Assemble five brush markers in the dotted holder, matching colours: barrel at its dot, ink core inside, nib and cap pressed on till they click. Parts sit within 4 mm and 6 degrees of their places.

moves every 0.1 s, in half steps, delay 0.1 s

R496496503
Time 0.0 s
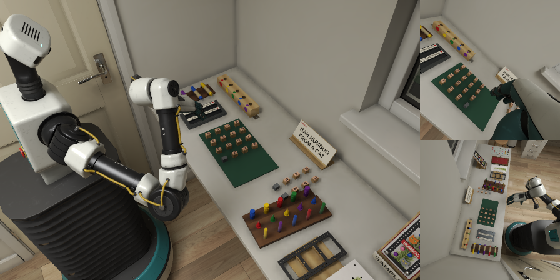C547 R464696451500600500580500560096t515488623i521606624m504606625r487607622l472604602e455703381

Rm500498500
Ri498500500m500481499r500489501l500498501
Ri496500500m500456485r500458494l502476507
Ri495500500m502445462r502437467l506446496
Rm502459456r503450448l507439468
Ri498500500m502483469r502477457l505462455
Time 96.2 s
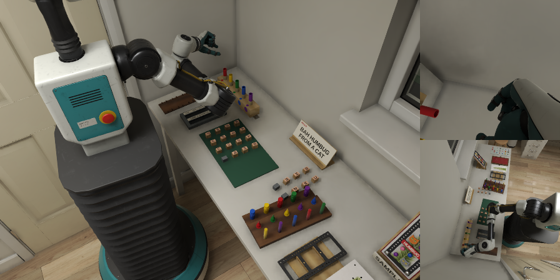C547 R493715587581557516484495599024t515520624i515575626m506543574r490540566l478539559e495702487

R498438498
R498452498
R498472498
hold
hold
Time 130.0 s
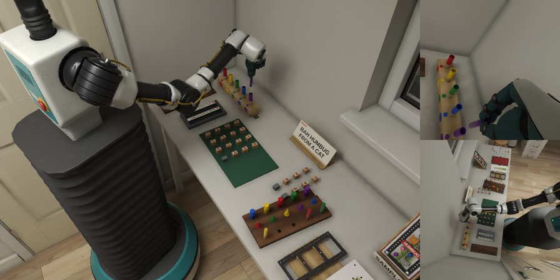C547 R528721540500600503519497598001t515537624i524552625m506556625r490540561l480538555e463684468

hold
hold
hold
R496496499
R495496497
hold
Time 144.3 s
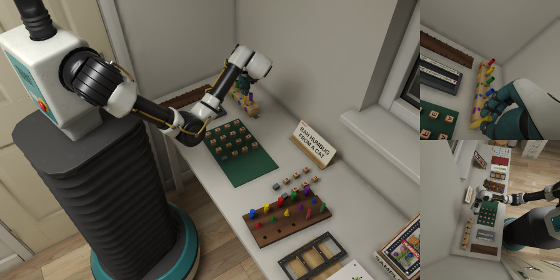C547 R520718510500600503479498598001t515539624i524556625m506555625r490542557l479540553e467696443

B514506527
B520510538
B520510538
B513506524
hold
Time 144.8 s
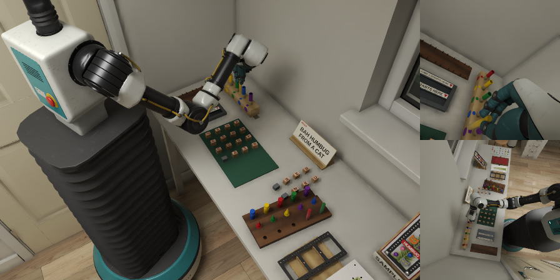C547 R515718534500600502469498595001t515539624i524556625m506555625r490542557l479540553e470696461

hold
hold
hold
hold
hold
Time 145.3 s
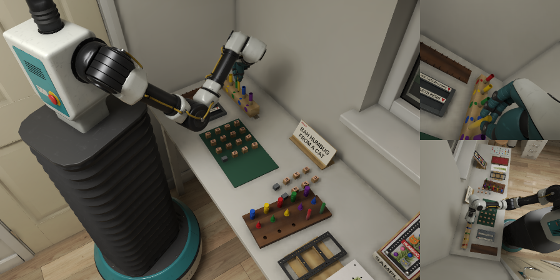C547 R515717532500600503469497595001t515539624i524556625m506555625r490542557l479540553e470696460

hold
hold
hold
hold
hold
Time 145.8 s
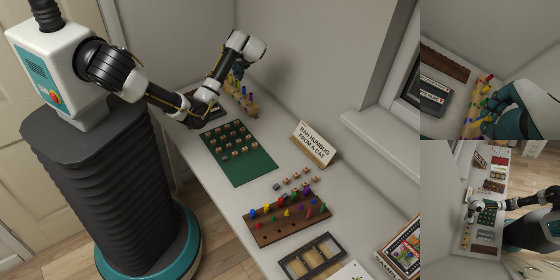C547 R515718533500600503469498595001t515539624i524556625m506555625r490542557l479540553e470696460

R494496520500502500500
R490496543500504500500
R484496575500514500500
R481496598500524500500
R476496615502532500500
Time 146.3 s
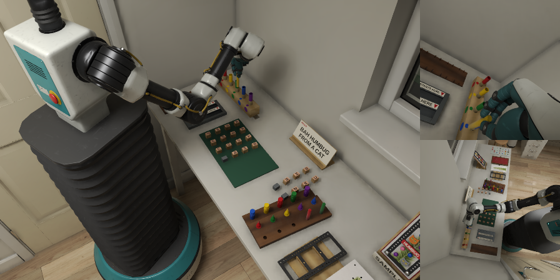C547 R514718544499600503475497597001t515539624i524556625m506555625r490542557l479540553e465693472

R476496623502534500500
R478498615502532500500
R482500602502526498500
R486508570502516498500
R490512541
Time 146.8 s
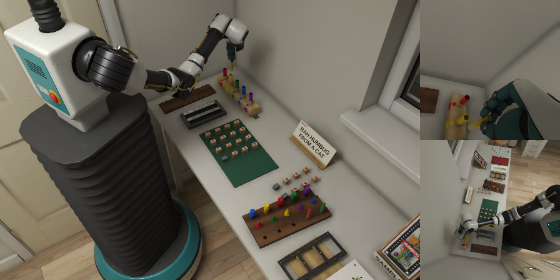C547 R509719572500600503500497600001t515539624i524556625m506555625r490542557l479540553e457683491

R495510515
hold
hold
hold
R496512501
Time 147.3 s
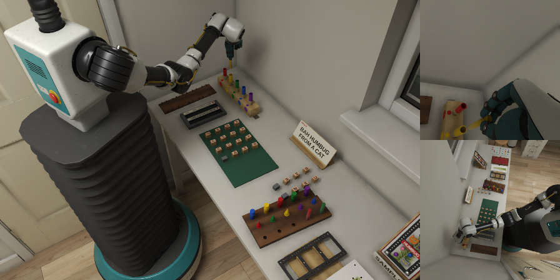C547 R508721575500600504502496600001t515539624i524556625m506555625r490542557l479540553e456682492

R494526501502500498500
R494536499
R496534501502500498500
R498528500
R498520498
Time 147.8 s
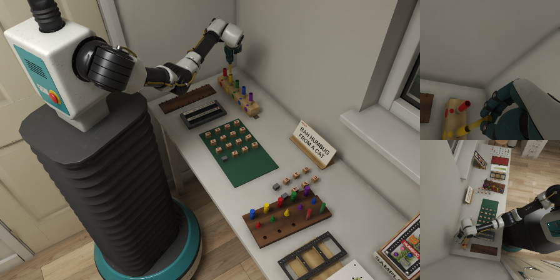C547 R508728576501600505501495600001t515539624i524556625m506555625r490542557l479540553e456684491

R498518498
R496520499
R498526500
R498530498
R498532498
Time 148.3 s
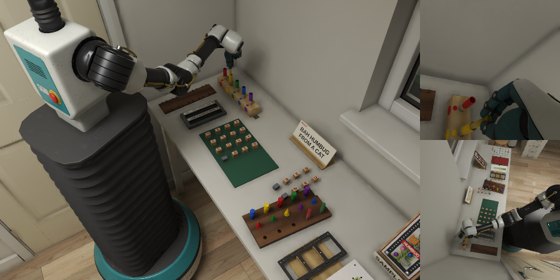C547 R508735576501600505501495600001t515539624i524556625m506555625r490542557l479540553e456684491

R498532498
R498528500
R498520500
R498510498
R498502498
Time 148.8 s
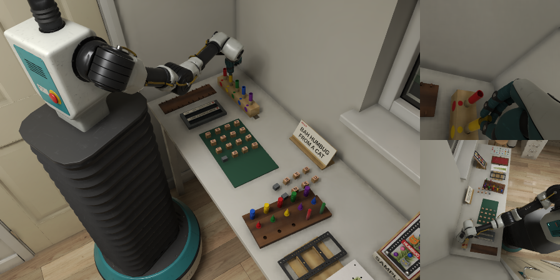C547 R508743576501600505501495600001t515539624i524556625m506555625r490542557l479540553e457683491

hold
hold
Rt501507498i499496499m500498499l500499501
R498492498t500502500i500499500m500499500l500500501
R499480494t500499500i500501500m500501500l500501500
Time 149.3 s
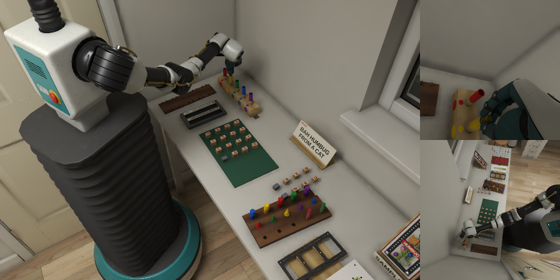C547 R508743576502600505501495600002t516539624i524556625m506555625r490542557l479539553e457683491

R503468483500502498500t500497500i500503500m500503500l500501500
R515468452500506500500t500495500i500505500m500505500
R529476421500510500500t500488500i501512500m500514500r500499502l500500502
R542490394500516500500t500490500i500510499m500513500r500498507
R552496375500526498500i496496497m500508500r500498506l501498503
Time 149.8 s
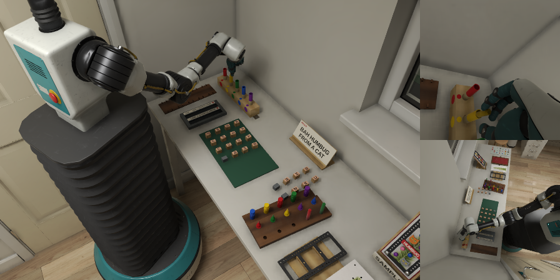C547 R511738564501600506507494600036t515528624i533590626m506568625r490541559l478540554e455693481

R564500361498538498500i490479497m500501500r500499503l501498503
R550504374500544502500i498494499r500500502l501499503
R547504380498548502500i500497501r500500502
R544504383498550502500r500500502
R544504383498552502500i500499501r500500502l500501501
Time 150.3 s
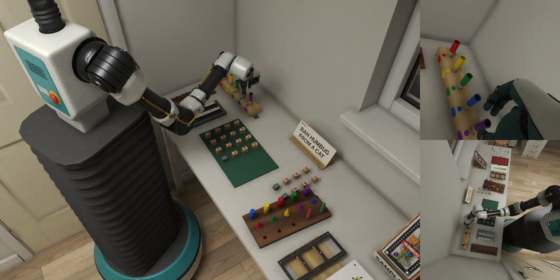C547 R525739533503600504541495591028t515526624i524569625m506569625r490540564l479538558e457705455

R545504379498552500500
R545502381498552500500l500501501
R545504379500552502500l500500501
R545504381500552502500
R544504383498552502500
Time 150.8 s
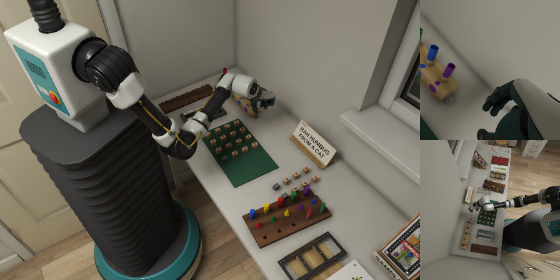C547 R537740502502600503577496564028t515526624i524568626m506569625r490540566l478539559e460705429

R544502385498552500500
R546502385498552500500
R546502385500552500500
R546504383500552502500
R547504378498552502500
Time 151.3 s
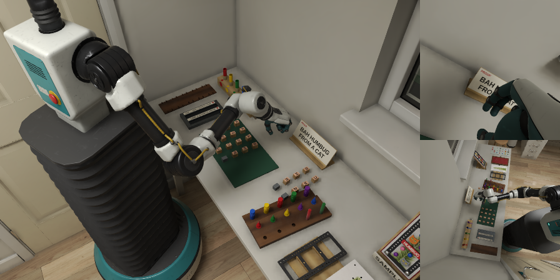C547 R550742469502600501598498518028t515526624i524568626m506569625r490540566l478539560e466697408

R547504380498552502500
R547502380498552500500
R547504380498554500500
R547502380498552500500
R545504381500548502500
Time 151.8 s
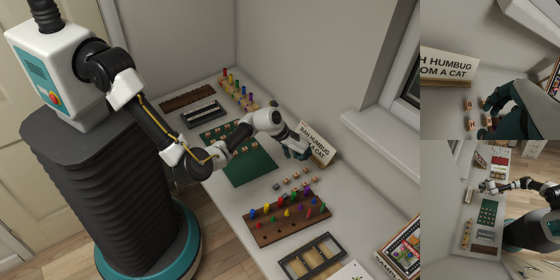C547 R562744441501600500597499477028t515526624i524568626m506569625r490540566l478539560e474684395

R547502380500540500500
R546502383498532500500
R543504389498522500500
R536508403500512500500
R525512432500506500500
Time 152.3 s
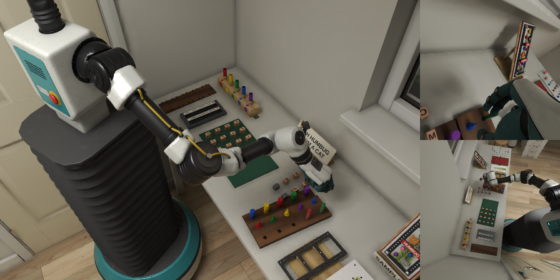C547 R574746411500600500587500450028t515526624i524568626m506569625r490540566l478539560e479675392

R513514461
R504510487
hold
hold
hold
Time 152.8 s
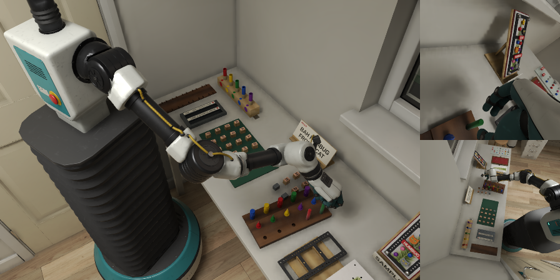C547 R576749403500600500586500448028t515526624i524568626m506569625r490540566l478539560e479676393

hold
hold
hold
R498494502
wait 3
R498508500t500504500i500494500m501495500
R498522500
R496530503i500494500m500495500
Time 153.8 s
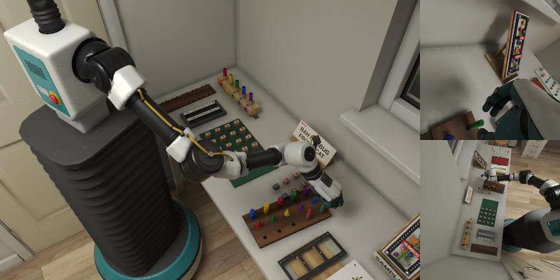C547 R577751403500600500586500448021t515529624i524564626m507565625r490540566l478539560e479679395

R496526503t500503500i500494500m500495500
R496516503t499503500i500494500m500495500
Rt499503500i500494500m500495500
Rt500503500i500494499m500495500
Rt500504500i500494499m500495500
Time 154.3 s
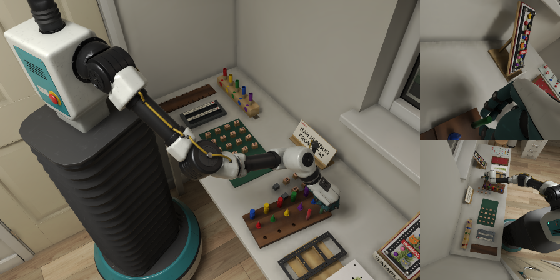C547 R577755404500600500586500449007t515533624i524554625m507557625r490540566l478539560e479682399

Rt500504500i500495500m500495500
Rt500502500m500495500
Rt500503499i499500499m500498499
Rt501507497i499498498m499497497r500500498l501500498
Rt501511496i499498498m499497497r500500497
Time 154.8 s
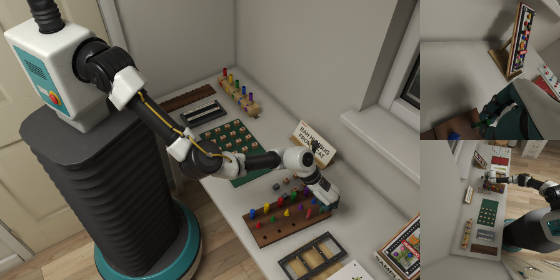C547 R577755403500600500586500449003t515535624i524552625m506555625r490540565l479539559e479682399

Rt501509497l501500497
Rt500508498i499496499m500495498r500500497
hold
Rl501499499
Rl501499499
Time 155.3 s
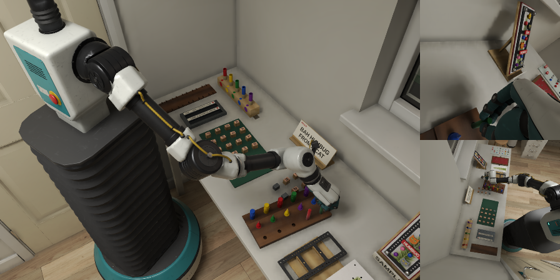C547 R577755403500600500586500448002t515536624i524551625m506555625r490540561l480538556e479682399

hold
Rl501500499
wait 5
R498476500
R499456504
R494432522498498498500
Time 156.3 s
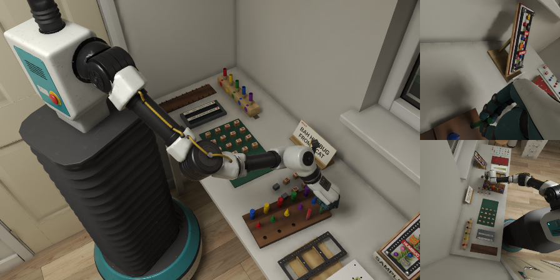C547 R577751404500600500586500448002t515536624i524551625m506555625r490540561l480538555e479679396

R487424547500494500500
R482434581500486500500
R477452607500478500500
R471468622500470500500
R472474626500462500500
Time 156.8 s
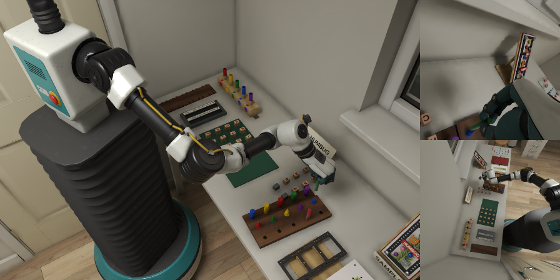C547 R572738425501600499592499462002t515536624i524551625m506555625r490540561l480538555e480675392

R470478626500456500500
R470478624502454500500
R468478627502452500500
R466476625502450500500
R464478626500450500500
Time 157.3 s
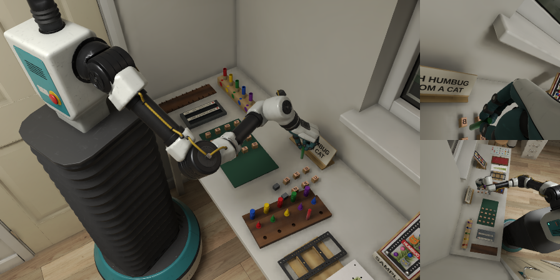C547 R565733457501600500600499502002t515536624i524551625m506555625r490540561l480538555e477686403

R464478624500452498500
R462478624502452498500
R459478620502452500500
R457478619500452500500
R455478619500452500500
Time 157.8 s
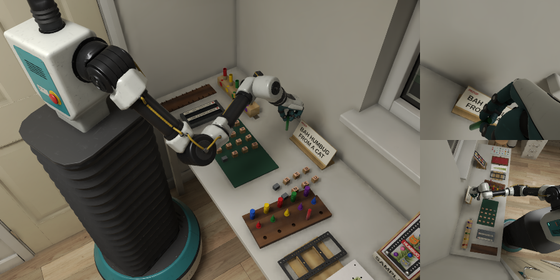C547 R554727491501600501588498547002t515536624i524551625m506555625r490540561l480538555e474697424

R451478620502450500500
R448478619502450500500
R444476615502450498500
R441476612500452498500
R439478610500452498500
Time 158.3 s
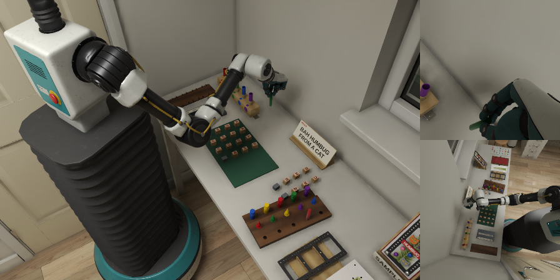C547 R542723518502600502564497577002t515536624i524551625m506555625r490540561l480538555e469699449

R435478611502452500500
R432478610502454500500
R434476607502456500500
R434476607500464500500
R433478605500472500500
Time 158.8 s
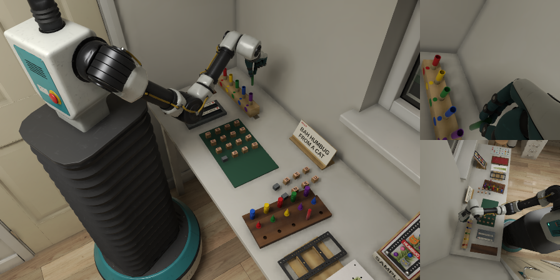C547 R526718547501600503529497596002t515536624i524551625m506555625r490540561l480538555e463694472

R438488596500480500500
R447500582502488498500
R464514554
R481522526502498500500
R493516505
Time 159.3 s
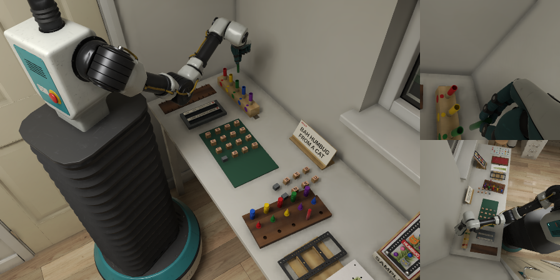C547 R515720565501600503519497598002t515536624i524551625m506555625r490540561l480538555e457689485

hold
hold
hold
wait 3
R498498498
hold
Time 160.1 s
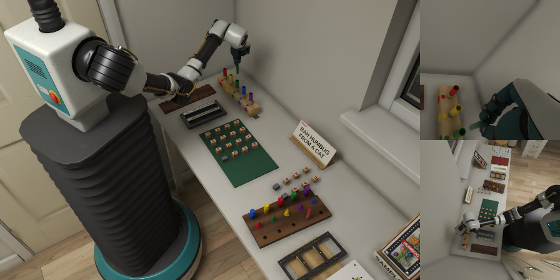C547 R515721565501600504519496598002t515536624i524551625m506555625r490540561l480538555e456689485

hold
hold
R496510501496500501500
R496526501493500504500
R496536501493500504500
R496534501
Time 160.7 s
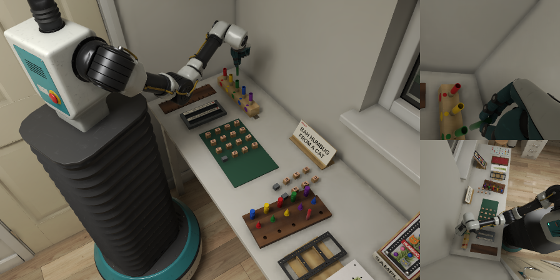C547 R515725565499600501519500598002t515536624i524551625m506555625r490540561l480538555e457688486

R496526501498500500500
R496520499
R498518498
R498520498
R498526500
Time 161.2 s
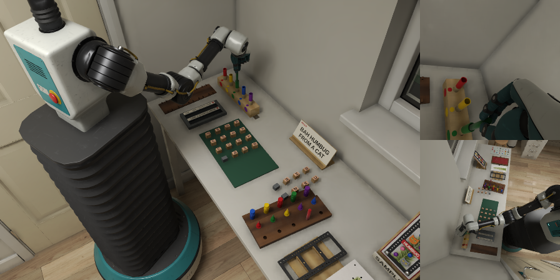C547 R515732564499600499519501598002t515536624i524551625m506555625r490540561l480538555e457689485

R498530500
R498532498
R496532499
R496528499
R496522499
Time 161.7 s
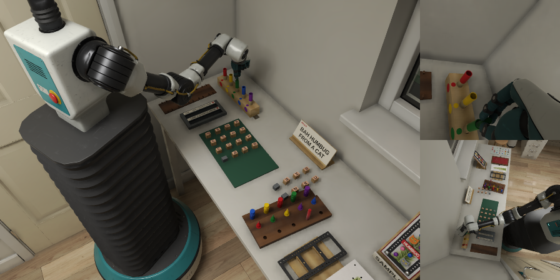C547 R515740564498600499519501598002t515536624i524551625m506555625r490540561l480538555e457689485

R498510500
R498502500
hold
hold
Rt500506498i499497499m500496498l500500499
R498492498t500502500i500499500m500499500l500500499
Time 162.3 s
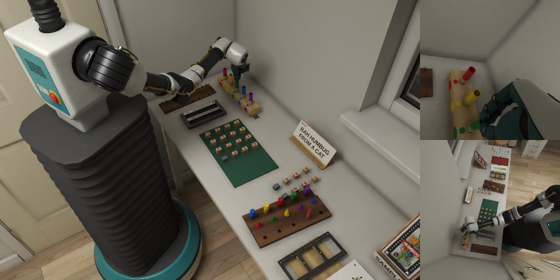C547 R515743565499600499519501598002t515536624i524551625m506555625r490540561l480538555e457689485

R499480494t500499500i500501500m500501500l500500501
R503468483500502500500t500497500i500503500m500503500l500500501
R511468453500506500500t500495500i500505500m500505500
R520476418500512500500t500488500i501517500m500514500r500500502l500500502
R531490390500522500500t500492500i500515499m500512499
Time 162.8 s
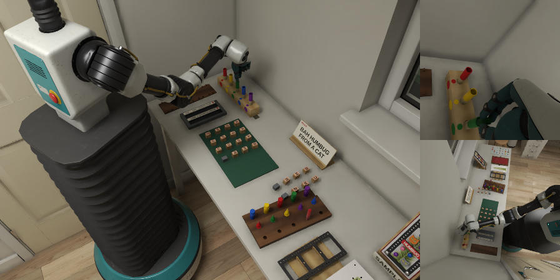C547 R516738559498600500522501598015t515532624i526563627m506562626r490540561l479538555e456694478

R543498371498534498500t500496500i496502496m500508499r500500503
R554500361495546497500i489483497m500501500l500500502
R545504369500556500500i494488498r500500502
R536504383500558500500i499495501m500498500r500500502
R529502390498558500500l500501501
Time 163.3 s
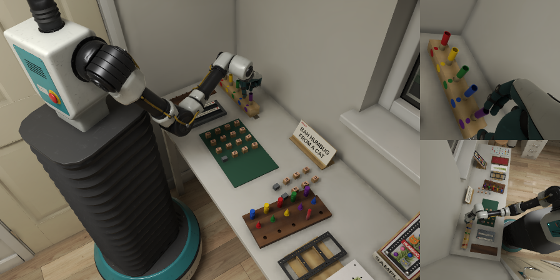C547 R526738527498600500555501584029t515525624i523570624m506569625r490540565l479538559e456705453

R526502395498558498500i501499501
R528504394498558498500
R532504394500556498500
R532502394500554500500
R531504392498556500500
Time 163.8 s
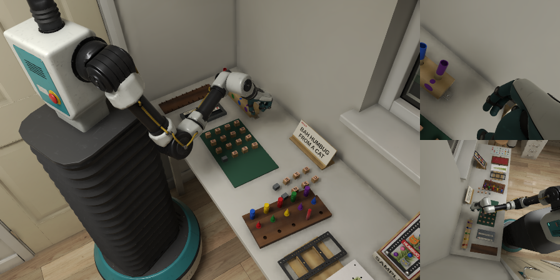C547 R534740500499600500588501547028t515526624i524568625m506569625r490540566l478539559e456707432

R530504394498556500500
R528502394498556500500
R529502392498558498500
R531502392498558498500
R532504387500560500500
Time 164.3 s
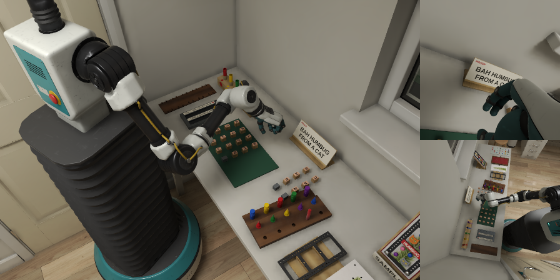C547 R542741472499600500600501499028t515526624i524568625m506569625r490540566l478539559e461702414

R534504385500562500500
R534504383498562500500
R533504381498564498500
R533502381498562498500
R533502381500560500500
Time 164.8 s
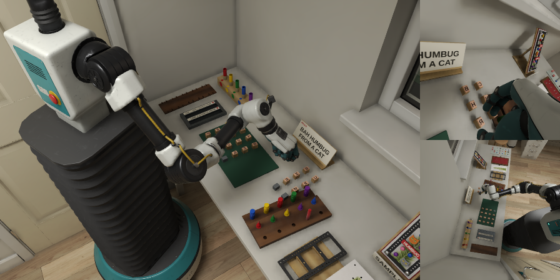C547 R551743442499600500584501447028t515526624i524568625m506569625r490540566l478539559e470691400

R535502381500558500500
R537504378498552500500
R535504381498542498500
R532504387498528498500
R525506403500516500500
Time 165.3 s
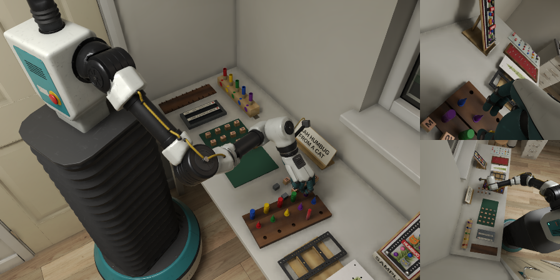C547 R560745411500600500553500415028t515526624i524568625m506569625r490540566l478539559e477678392

R517512433500508500500
R509514462
R502510487
R500500498
hold
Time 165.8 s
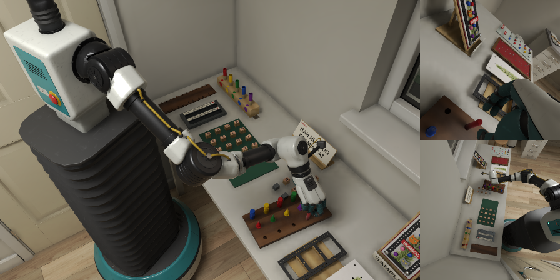C547 R564748398500600500549500413028t515526624i524568625m506569625r490540566l478539559e478676391

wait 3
R498496502
hold
R498496502
hold
hold
R498510502t500504500i500496500m500495500
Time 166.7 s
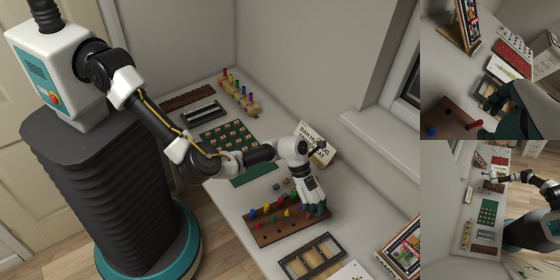C547 R564748398500600500549500413028t515526624i524568625m506569625r490540566l478539559e478676391

R498522502
R498530502t500504500i500496500m500495500
R498526502t500504500i500496500m500495500
R496516503i500496500m500495500
Rt500503500i500495500m500495500
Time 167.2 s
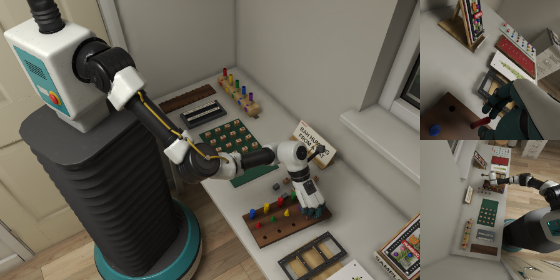C547 R564755398499600500549500413014t516532624i524561625m506560625r490540566l478539559e476683397

R498496500t499503500i500495500m500495500
Rt499504500i500495500m500495500
Rt500504500i500495500m500495500
Rt500504500i500495500m500495500
Rt500499500i500495500m500496500
